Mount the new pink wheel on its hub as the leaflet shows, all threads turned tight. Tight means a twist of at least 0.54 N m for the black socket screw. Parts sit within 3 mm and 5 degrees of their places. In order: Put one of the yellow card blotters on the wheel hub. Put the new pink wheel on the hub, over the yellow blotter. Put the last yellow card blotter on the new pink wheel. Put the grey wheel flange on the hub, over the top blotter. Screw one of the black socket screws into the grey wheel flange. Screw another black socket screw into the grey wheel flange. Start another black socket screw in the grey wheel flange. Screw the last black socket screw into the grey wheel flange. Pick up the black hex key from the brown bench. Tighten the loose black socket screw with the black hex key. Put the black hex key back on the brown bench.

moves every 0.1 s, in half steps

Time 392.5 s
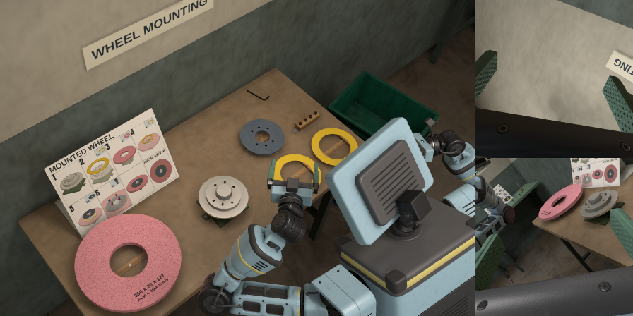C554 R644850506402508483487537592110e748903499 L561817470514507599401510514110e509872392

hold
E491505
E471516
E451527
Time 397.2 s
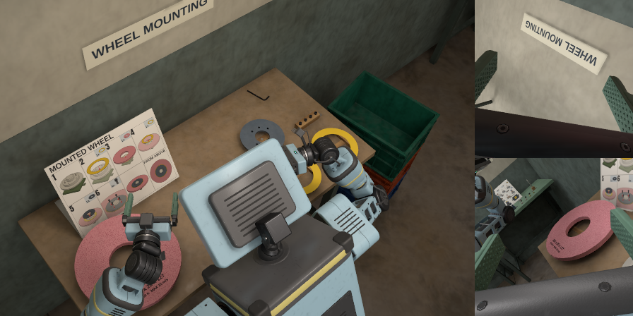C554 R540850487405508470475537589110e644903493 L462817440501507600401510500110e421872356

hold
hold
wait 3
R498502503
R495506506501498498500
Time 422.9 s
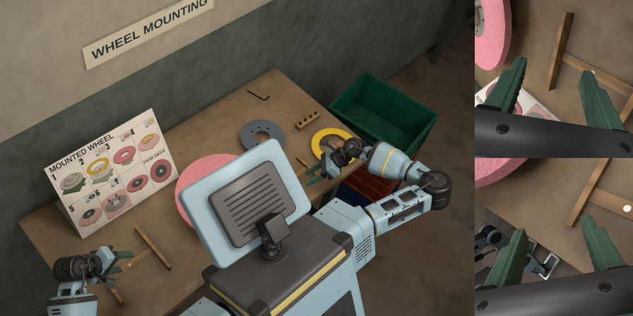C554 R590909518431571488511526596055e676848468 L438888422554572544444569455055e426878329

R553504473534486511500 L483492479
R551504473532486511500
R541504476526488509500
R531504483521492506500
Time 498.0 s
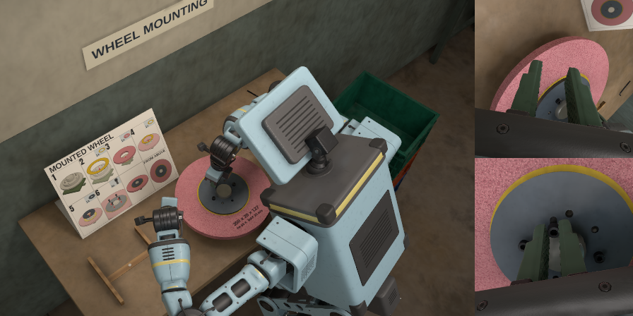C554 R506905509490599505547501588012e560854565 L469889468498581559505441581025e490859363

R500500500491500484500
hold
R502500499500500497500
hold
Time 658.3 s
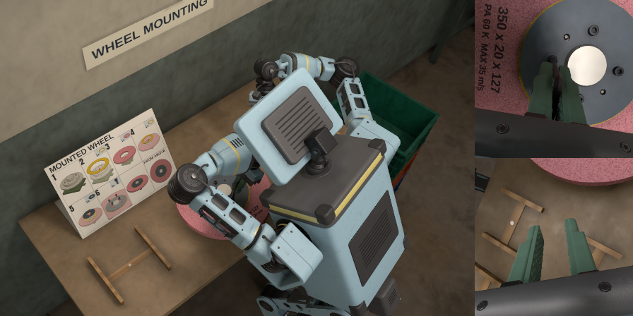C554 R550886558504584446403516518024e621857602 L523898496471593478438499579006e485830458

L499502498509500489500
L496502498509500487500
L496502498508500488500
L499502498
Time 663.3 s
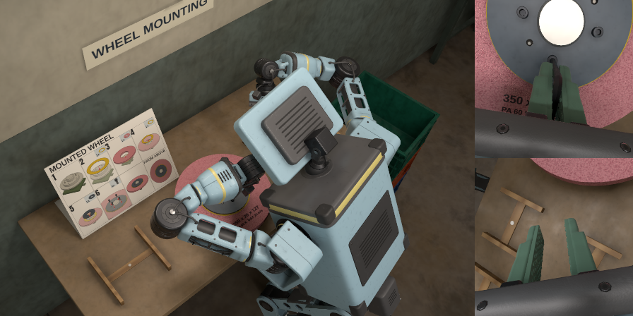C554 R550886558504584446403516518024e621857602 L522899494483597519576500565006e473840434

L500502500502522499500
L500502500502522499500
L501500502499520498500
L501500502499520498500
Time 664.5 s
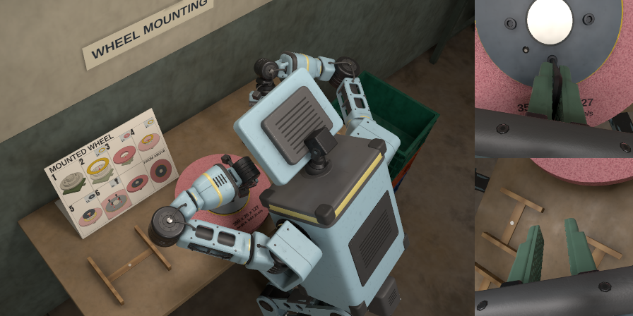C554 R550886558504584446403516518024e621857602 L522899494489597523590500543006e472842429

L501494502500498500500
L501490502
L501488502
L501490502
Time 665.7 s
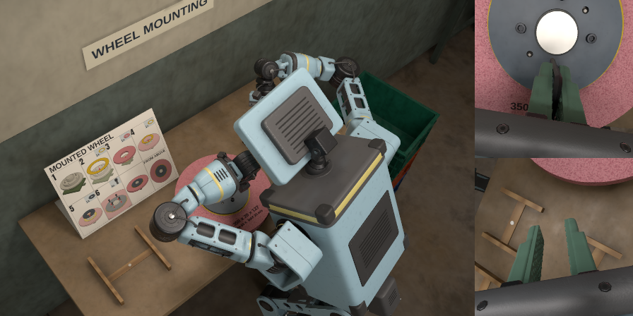C554 R550886558504584446403516518024e621857602 L519895497484597521579500561006e472839431

L482498516501462502500e506484516
L483500514503462503500
L485500513503462503500
L484498512501464502500
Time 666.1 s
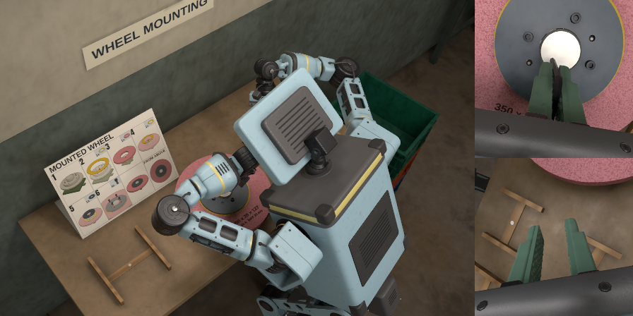C554 R550886558504584446403516518024e621857602 L515895500477596516558500581006e474837436

L485498510501464502500
L488500508501462502500
L491500508500462503500
L492498507500464503500
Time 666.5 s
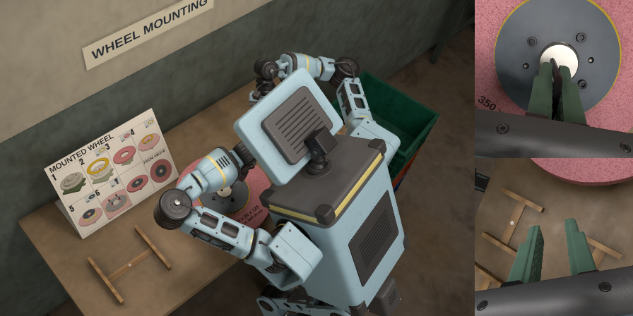C554 R550886558504584446403516518024e621857602 L513895501472596510533500594006e475836440

L494500505501464502500
L494500502501462502500
L498500501500462503500e510488521
L500500500500464503500
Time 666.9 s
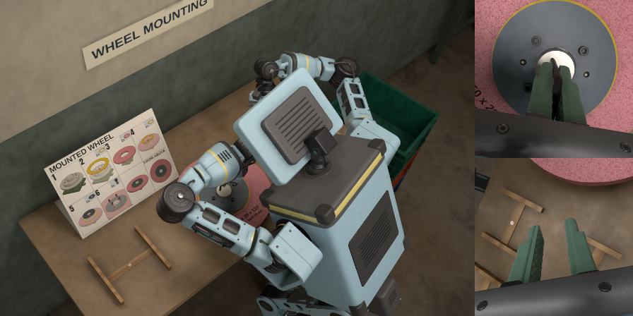C554 R550886558504584446403516518024e621857602 L512895502469595502505500600006e477834444

L503500500500464503500
L503500497500462503500
L505500496500462503500
L506500495501464502500
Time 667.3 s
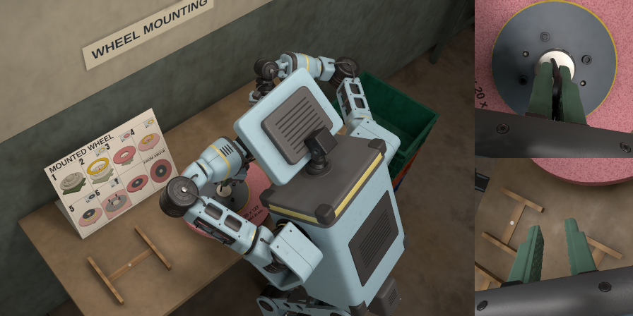C554 R550886558504584446403516518024e621857602 L513895501469595493477500597006e479833448

L508500493501464502500e509492513
L510502494498462501500e510488515
L513502494498462501500
L513502491498464501500
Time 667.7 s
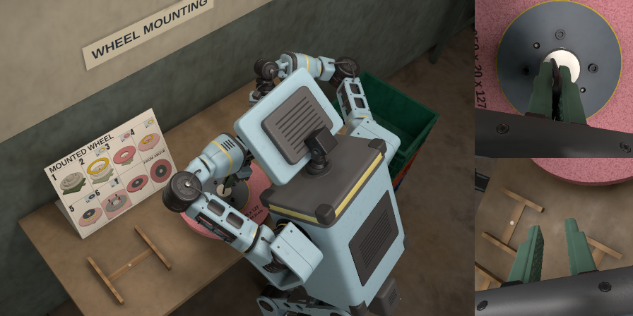C554 R550886558504584446403516518024e621857602 L515895500471594485454500589006e481832452

L515500490498464501500
L518500487498462501500
L521502487500462503500
L519502489500464503500
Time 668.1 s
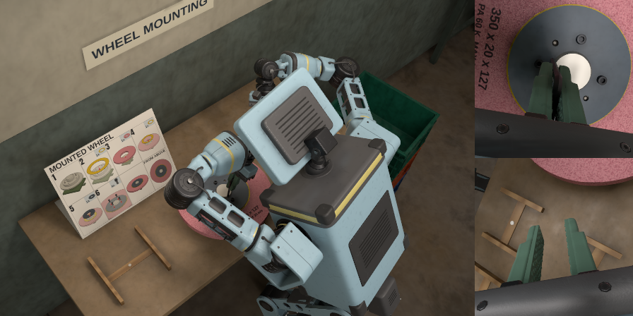C554 R550886558504584446403516518024e621857602 L519896497475594475429500570006e482831454

L516502488498466501500
L513500491498472501500
L509500495500480500500
L506500498500490500500
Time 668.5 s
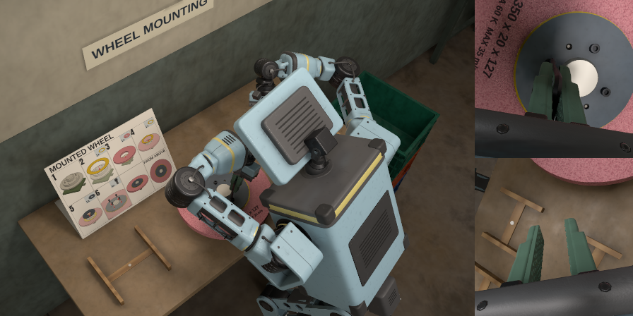C554 R550886558504584446403516518024e621857602 L522896496480594471417500555006e483831455

hold
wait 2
L500502500
L501504502500504500500
L501506502
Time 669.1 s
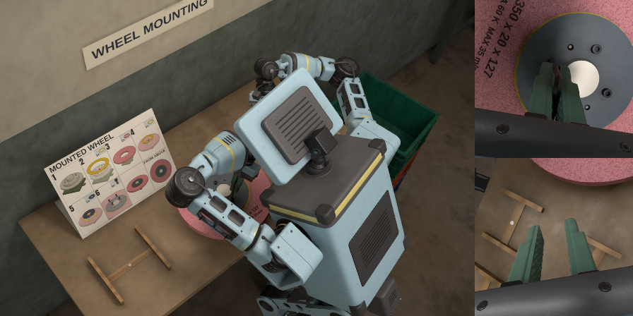C554 R550886558504584446403516518024e621857602 L522896496480593471417500556006e483831455

L500506500
L500506500
L500506500
hold
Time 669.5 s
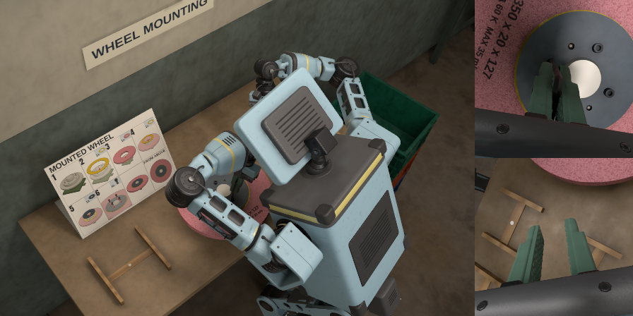C554 R550886558504584446403516518024e621857602 L522898496480593471418500557006e483832456

L500500500
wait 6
L501500502
L503502503
L504504505
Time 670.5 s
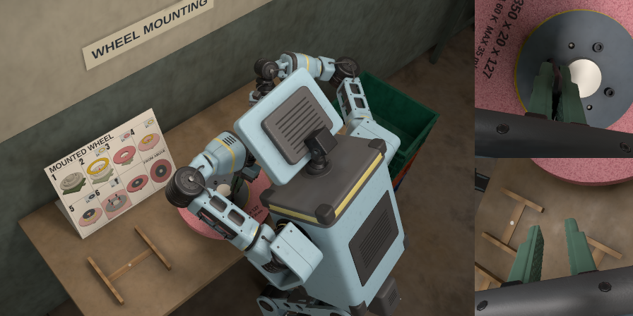C554 R550886558504584446403516518024e621857602 L522898496480593471418500557006e483832456

hold
L503504503
L503504503
L503504503
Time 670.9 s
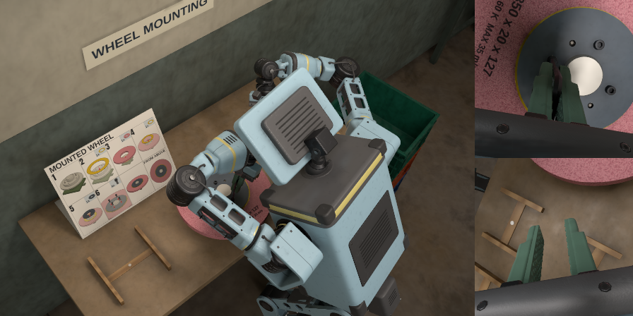C554 R550886558504584446403516518024e621857602 L523898497479593471418500557006e484832457

L503502503
L503500503504500499500
L501502502509500495500
L499502498513500491500
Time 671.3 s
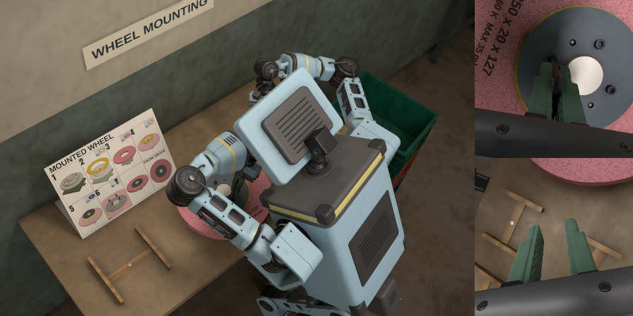C554 R550886558504584446403516518024e621857602 L523898497480594472418499557006e483832456

L497502497515500490500
L497502497511500491500
L499502498
hold
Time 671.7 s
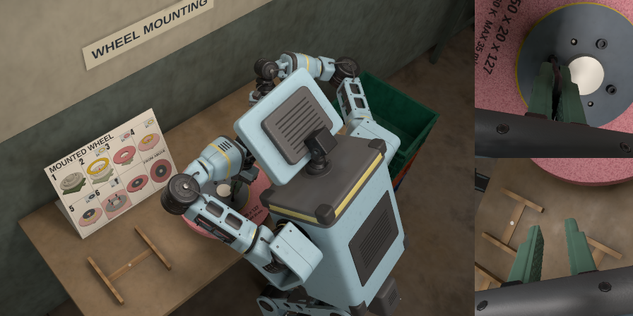C554 R550886558504584446403516518024e621857602 L522899496485597479417500556006e480834451

L500500500
hold
hold
L500500500500510500500
L500502500500518500500
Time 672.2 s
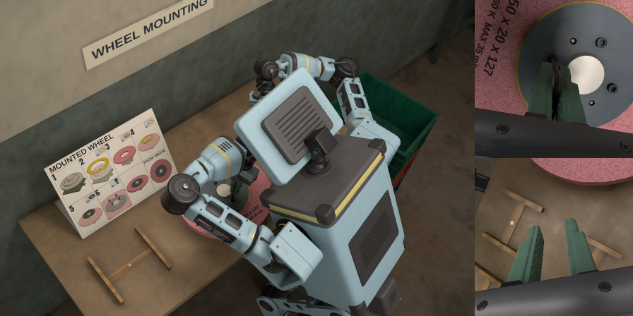C554 R550886558504584446403516518024e621857602 L522899496484597480420500561006e480834451

L500502500500520500500
L500502500500520500500
L500502500500522500500
L500502500500522500500
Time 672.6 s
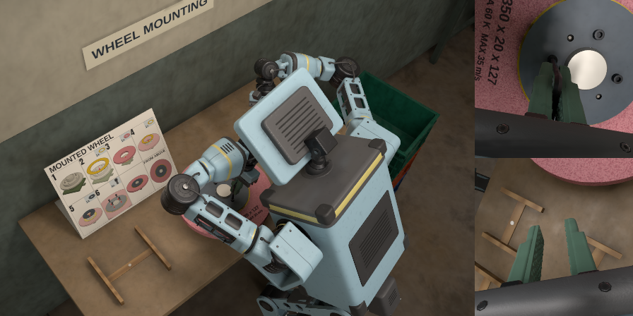C554 R550886558504584446403516518024e621857602 L522899496481597482431500572006e480834451

L500502500500520500500
L500502500500520500500
L500502500500520500500
L499500498502520499500
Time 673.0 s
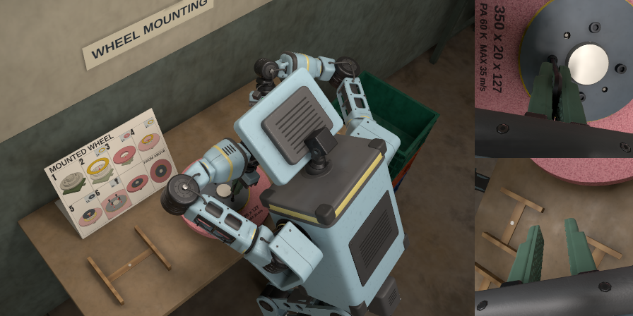C554 R550886558504584446403516518024e621857602 L522899495478597485443500582006e480835451

L499500498502522499500
L500502500500522500500
L500502500498520501500
L500500500500520500500e499496496
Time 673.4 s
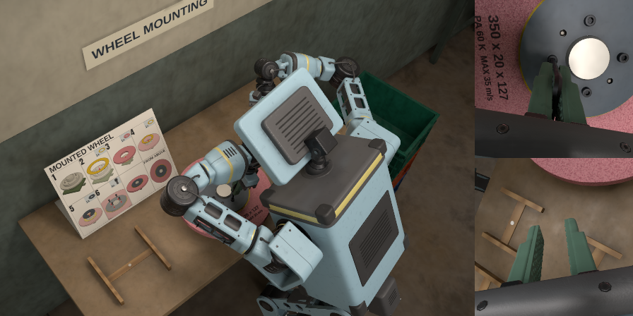C554 R550886558504584446403516518024e621857602 L523899495476597489456500590006e479835450

L500502500500520500500
L502502499501520502500
L500500500500520500500
L500502500500522500500
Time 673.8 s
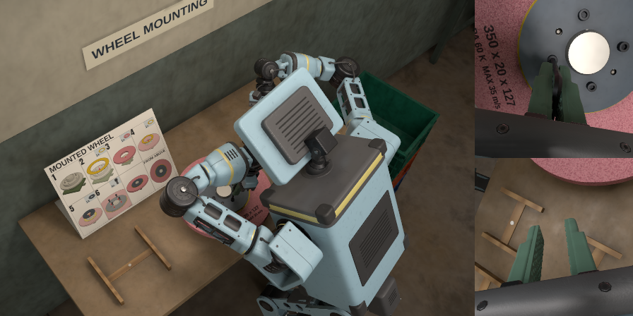C554 R550886558504584446403516518024e621857602 L523899495475597493471500596006e479835450

L500502500500522500500
L500500500500520500500
L500502500500520500500
L500502500500520500500
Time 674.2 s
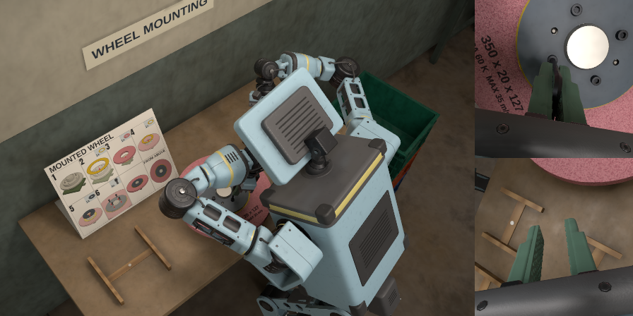C554 R550886558504584446403516518024e621857602 L523899495474596497486499599006e478836449

L499500498502520499500
L499500498502522499500
L500502500500522500500e499496493
L500502500498520501500
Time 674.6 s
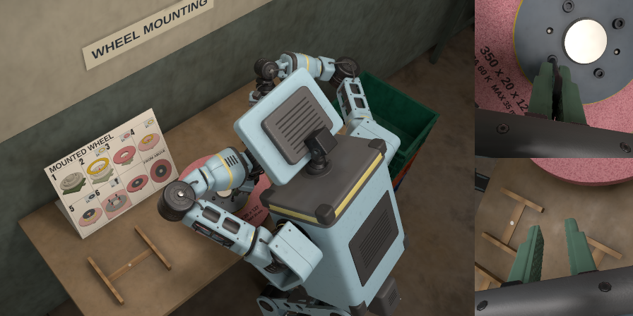C554 R550886558504584446403516518024e621857602 L523899495474597502502499600006e477836447

L500500500500520500500
L500500500500520500500
L500500500500520500500
L500500500500520500500
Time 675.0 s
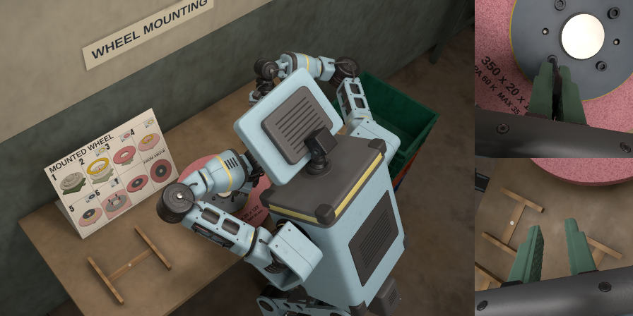C554 R550886558504584446403516518024e621857602 L523899495474597505518499598006e477836445

L500500500500520500500
L500500500500522500500
L500500500500522500500
L500500500500520500500
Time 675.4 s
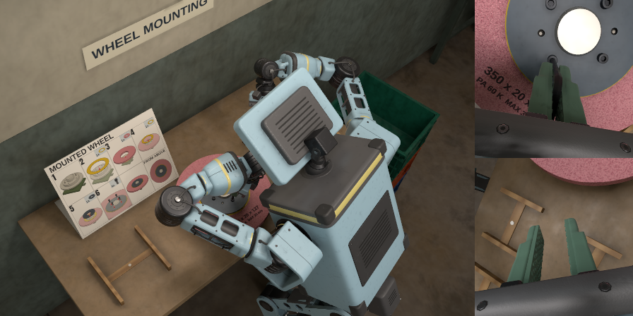C554 R550886558504584446403516518024e621857602 L523899494475596509533500594006e476837443

L500500500500520500500
L500500500502520499500
L500500500502520499500
L500500500500522500500
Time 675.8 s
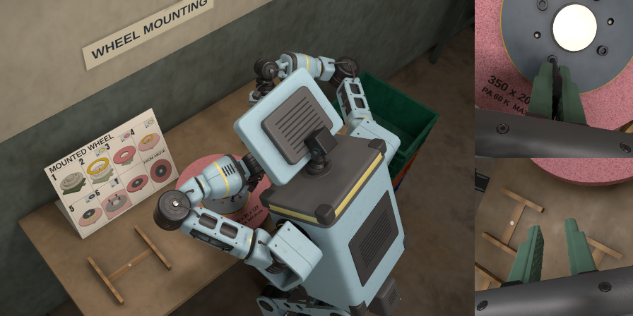C554 R550886558504584446403516518024e621857602 L522899494477597513547499588006e475839441

L500500500500522500500
L500500500500520500500
L501500502500520500500e494500487
L501500502500520500500
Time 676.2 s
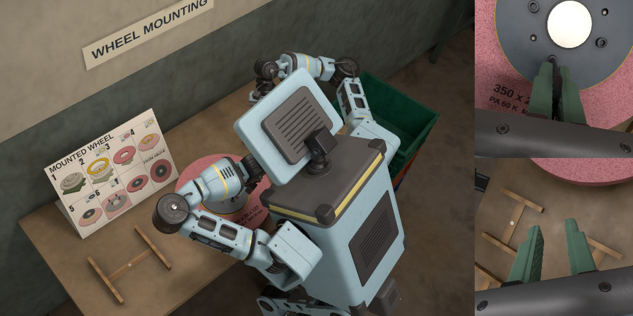C554 R550886558504584446403516518024e621857602 L522899494479597516560500580006e474839438

L500500500502522499500
L500500500502522499500
L501500502500520500500
L501500502500518500500
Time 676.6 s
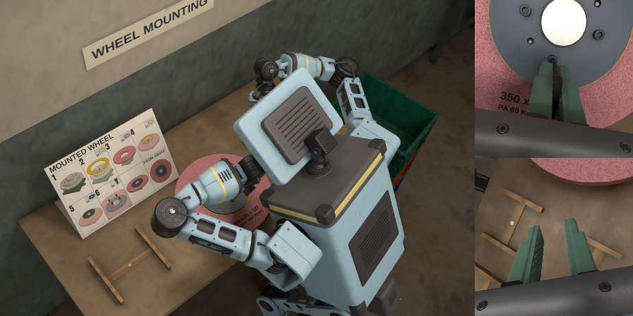C554 R550886558504584446403516518024e621857602 L522899494482596519572500569006e473840436

L500500500502512499500
hold
hold
hold
hold
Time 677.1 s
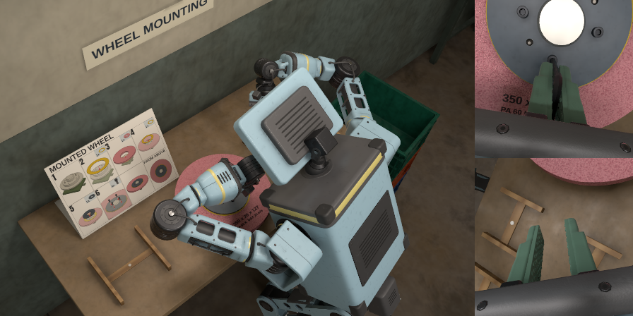C554 R550886558504584446403516518024e621857602 L522899494483596520574499567006e472841434

L501500502500498500500
L501498502500496500500
L501494502
L501490502
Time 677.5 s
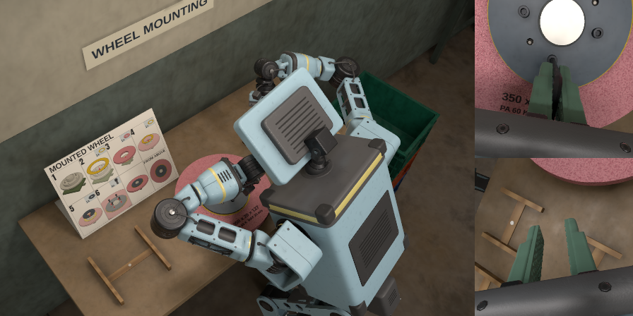C554 R550886558504584446403516518024e621857602 L522898494482596519573500568006e473841435

L501488502
L501490502
hold
hold
hold
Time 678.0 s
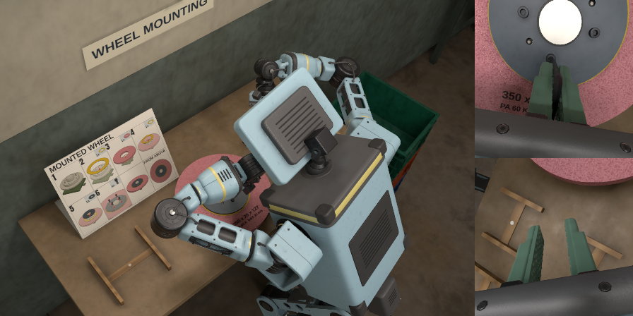C554 R550886558504584446403516518024e621857602 L522896494483596520573499568006e473840434

L488496510500494500500
L476494521501486502500e504494505
L462494535501478502500e504492507
L453496546503470503500e506492516
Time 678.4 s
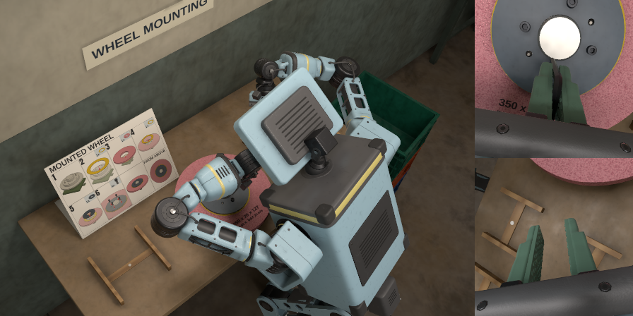C554 R550886558504584446403516518024e621857602 L518895499480596518566499575006e473839435

L450498549502466506500e507498526
L453498546502466506500e507498526
L463500540502466506500
L474500531502466506500
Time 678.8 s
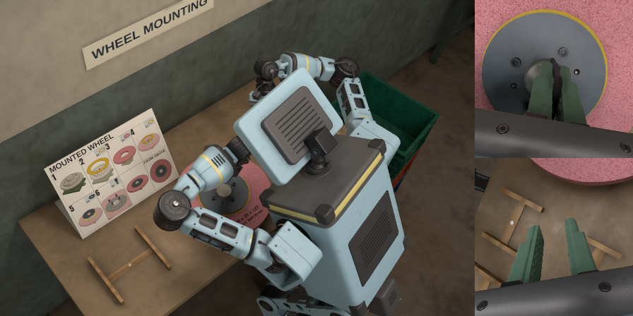C554 R550886558504584446403516518024e621857602 L508895508473595513545500589006e475838441

L486500520502466506500
L495502512504466505500
L499502508503466503500
L505504506501468504500
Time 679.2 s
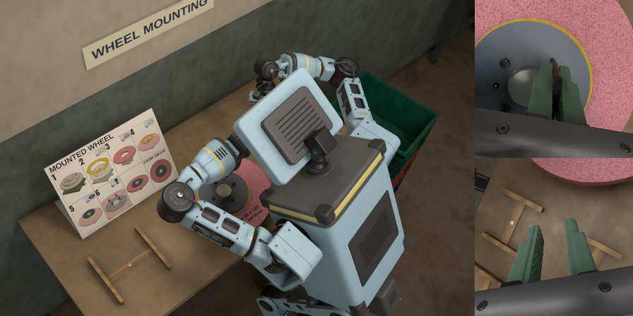C554 R550886558504584446403516518024e621857602 L506896512467594507520499598006e477838447

L507504502501476504500
L504502502500482503500
hold
hold
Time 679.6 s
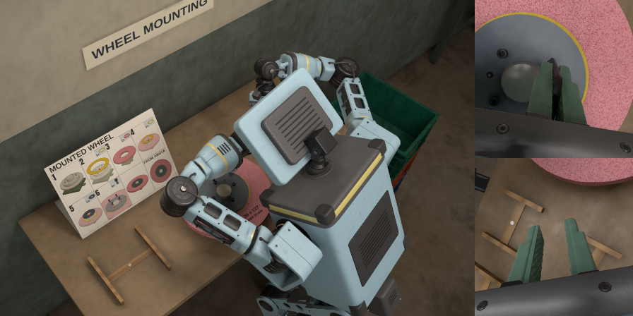C554 R550886558504584446403516518024e621857602 L507896512464593502506500600006e479837451

hold
L503500500500498500500
L506502500
L506504500502498499500
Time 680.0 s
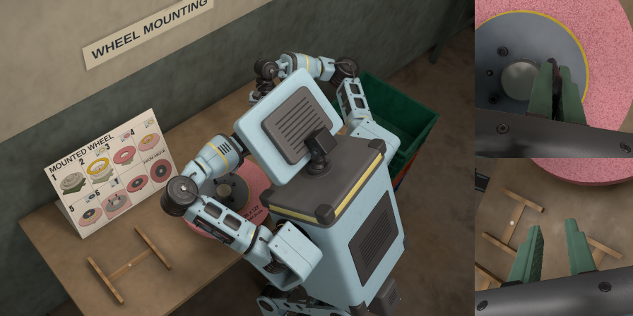C554 R550886558504584446403516518024e621857602 L507896512465593502505500600006e479837452

L503506500
L500506500
L500506500
L500506500
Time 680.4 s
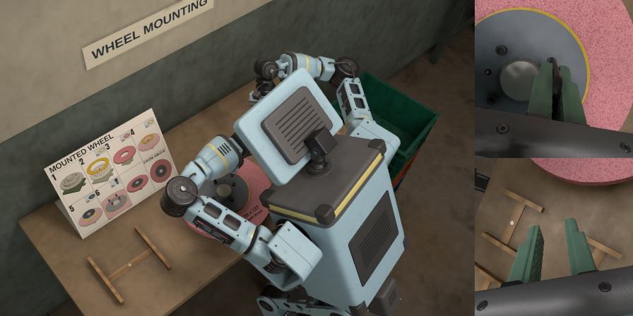C554 R550886558504584446403516518024e621857602 L508898512465594503505499600006e479838452

L500506500
L500506500
L500500500
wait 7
L503502503498498501500
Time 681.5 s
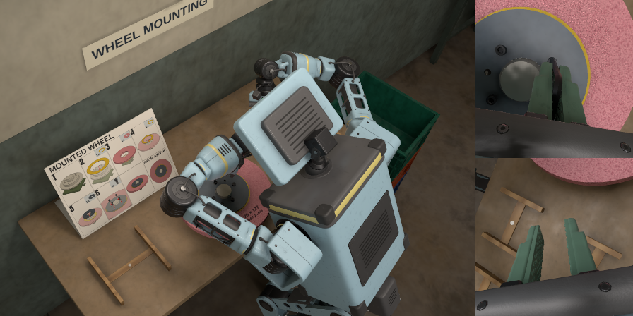C554 R550886558504584446403516518024e621857602 L508898512465594503505499600006e479838452

L504504502
L504506502
L504504499
L506504500
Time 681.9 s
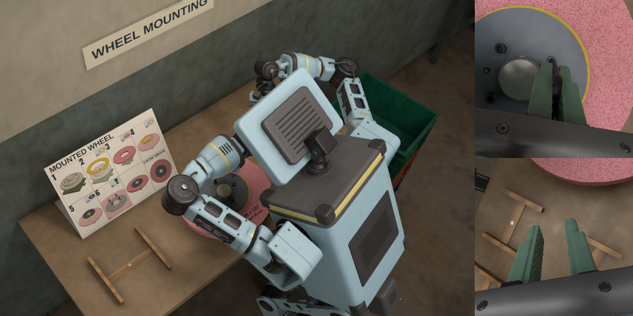C554 R550886558504584446403516518024e621857602 L508898513464593502504500600006e479838453

hold
L506502500
L503502500502500493500
L500502500501502486500
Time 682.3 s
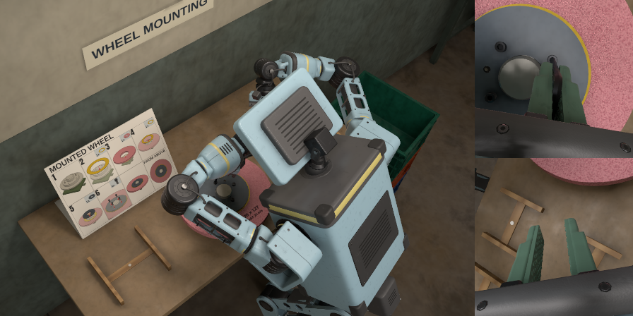C554 R550886558504584446403516518024e621857602 L508899512464593502504500600006e479839453

L498502501498502483500
L497504500500500484500
L497504500501500489500
L498502501500500494500
